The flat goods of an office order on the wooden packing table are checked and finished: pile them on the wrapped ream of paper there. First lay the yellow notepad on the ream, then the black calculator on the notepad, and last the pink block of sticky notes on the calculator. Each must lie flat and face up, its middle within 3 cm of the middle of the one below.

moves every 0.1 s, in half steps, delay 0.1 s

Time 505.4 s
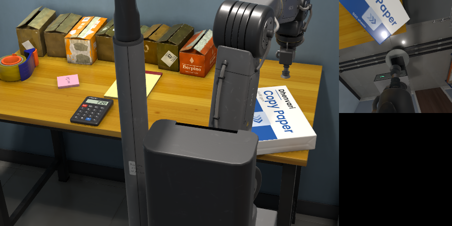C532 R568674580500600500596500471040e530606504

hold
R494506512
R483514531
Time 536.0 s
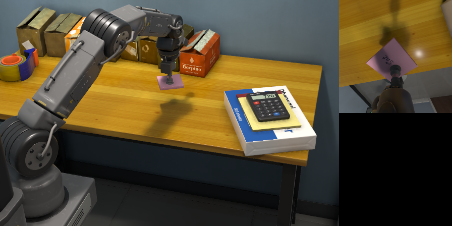C532 R503716647500600500595500470000e465639573

B500431501
R500500500 B500434500
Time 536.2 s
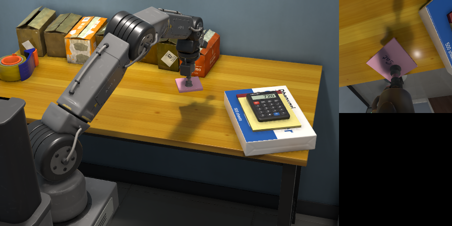C532 R517716643500600500595500470000e480639569

B500436500
B500440501
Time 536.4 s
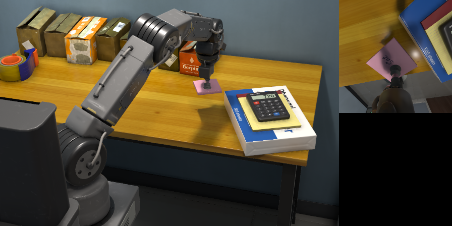C532 R531716639500600500595500470000e494639564

B500444501
B500449500
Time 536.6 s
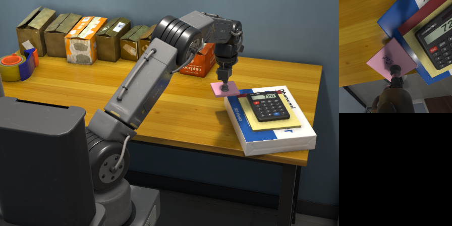C532 R540716636500600500595500470000e506639561

B500453500
B500459500
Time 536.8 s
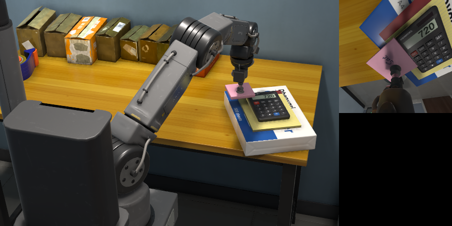C532 R551716633500600500595500470000e516639558

B500466500
B500474500
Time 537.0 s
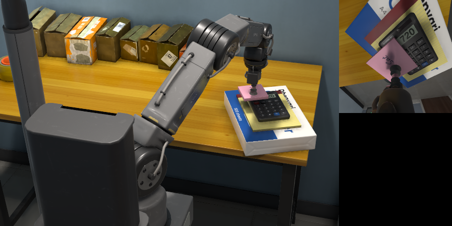C532 R559716630500600500595500470000e524639555

B500481500
B500487500
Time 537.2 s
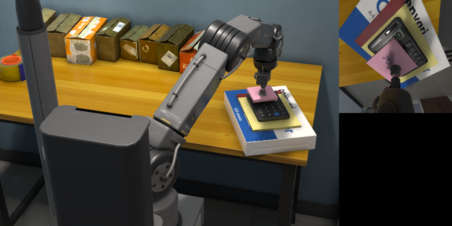C532 R565716629500600500595500470000e528639554

hold
hold
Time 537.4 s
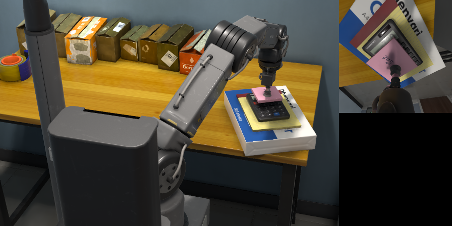C532 R567716628500600500595500470000e530639554

hold
hold
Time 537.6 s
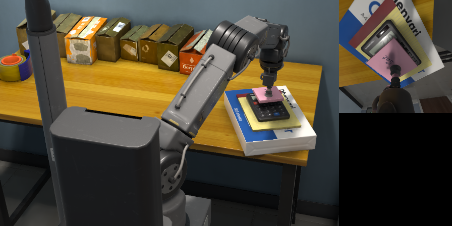C532 R566716628500600500595500470000e529639554

hold
hold
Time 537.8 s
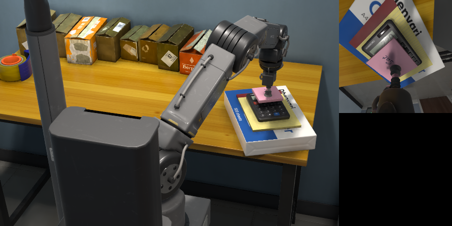C532 R566716628500600500595500470000e529639554

R501512497500502500500
R502526496
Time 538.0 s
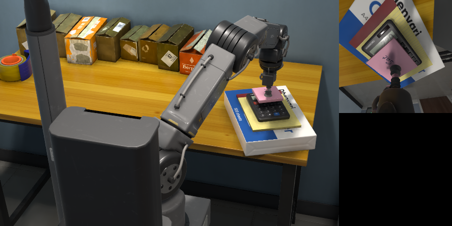C532 R566717628500600500595500469000e530639554

R502528496500502500500
R502522496
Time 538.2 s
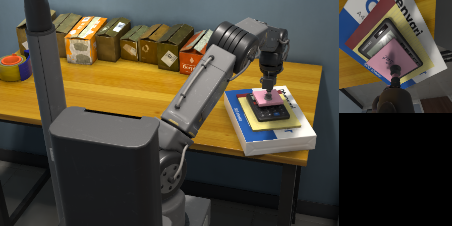C532 R567721627500600500595500469000e530640554

R502516499
R500512500
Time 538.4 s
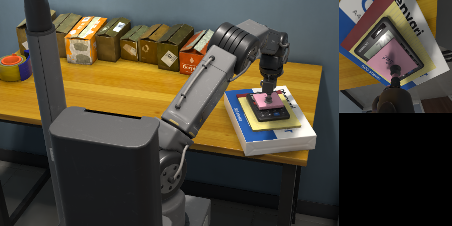C532 R567723627500600500595500469000e531641554

hold
hold
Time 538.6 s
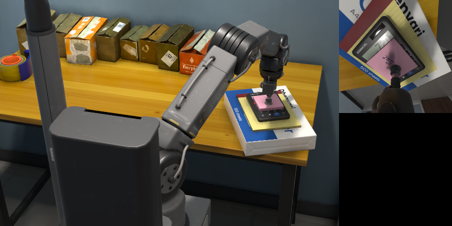C532 R567723627500600500595500469000e531641555

R500500500
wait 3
R498500501
hold
hold
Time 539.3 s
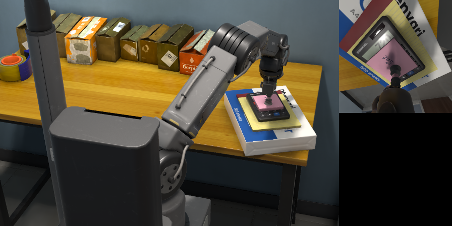C532 R567723627500600500595500469000e531641555

hold
R500502500500500500530
hold
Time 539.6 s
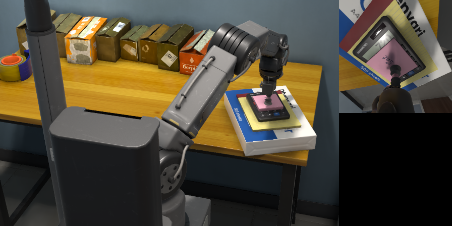C532 R567723627500600500595500469000e531641555

hold
hold
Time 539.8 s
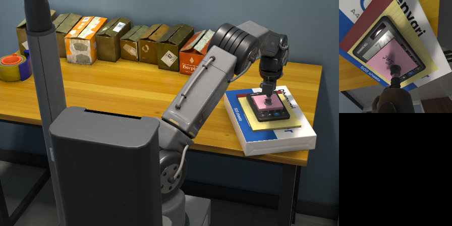C532 R567724627500600500595500469040e531641555

hold
hold
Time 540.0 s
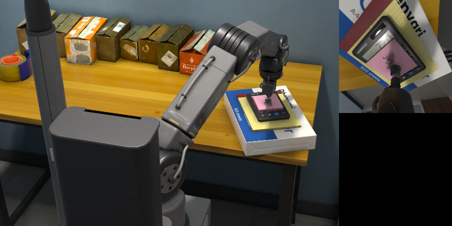C532 R567724627500600500595500469040e531641555

R500486500
R499464498
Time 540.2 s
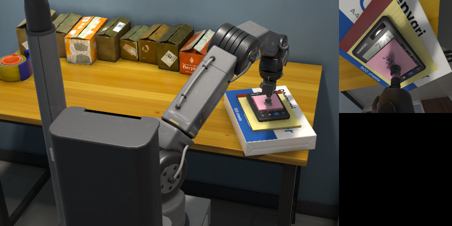C532 R567723627500600500595500469040e530641554

R494442492
R485422479
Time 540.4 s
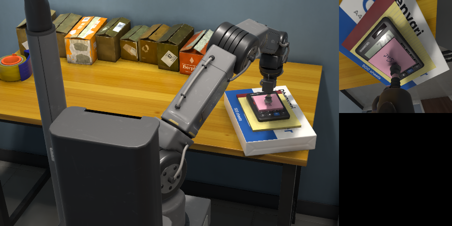C532 R566716627500600500595500469040e529638553

R472420459
R458436439
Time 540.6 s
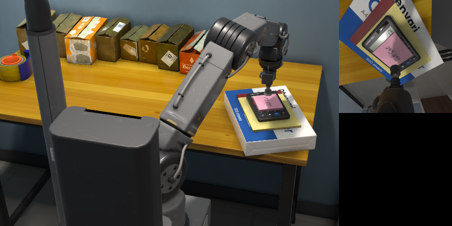C532 R564709624500600500595500469040e526631548

R453458428
R454478430
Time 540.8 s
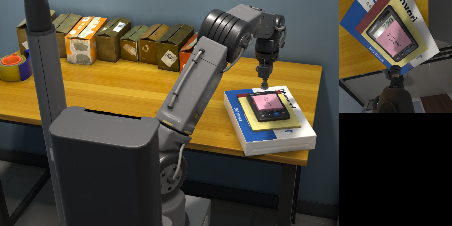C532 R558702614501600501595500468040e521623541

R460492442
R472498459
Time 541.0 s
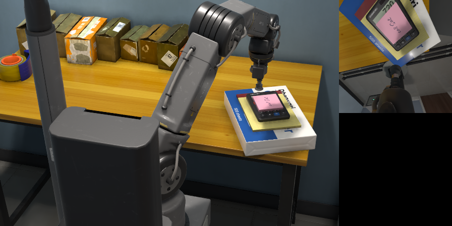C532 R554701609501600501595500469040e516618536

R485500474
hold
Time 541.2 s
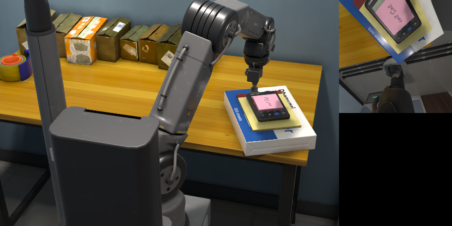C532 R552701605500600500595500469040e514616533

R497500499
hold
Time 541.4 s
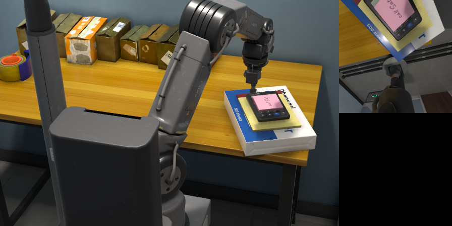C532 R551701604500600500595500469040e514616533

R500500500
hold
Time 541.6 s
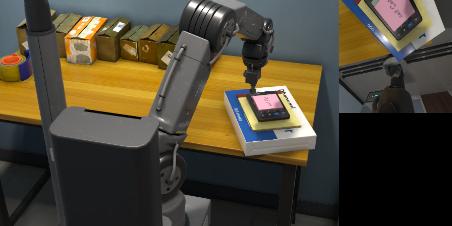C532 R551701604500600500595500469040e514616533

hold
hold
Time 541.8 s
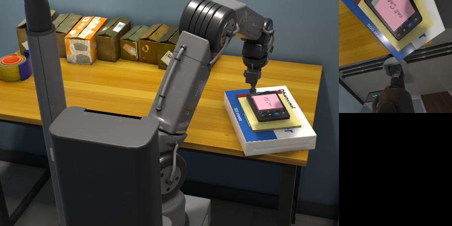C532 R551701604500600500595500469040e514616533

hold
hold
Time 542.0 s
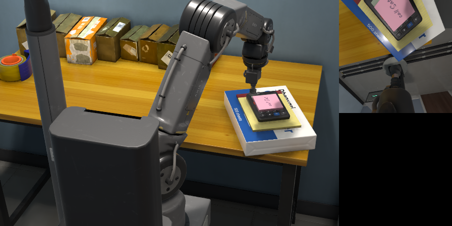C532 R551701604500600500595500469040e514616533

hold
hold
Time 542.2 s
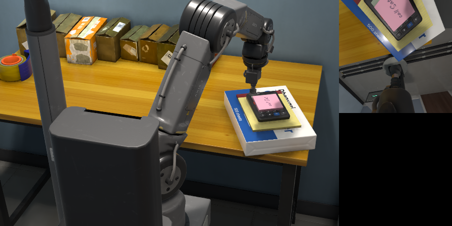C532 R551701604500600500595500469040e514616533

done
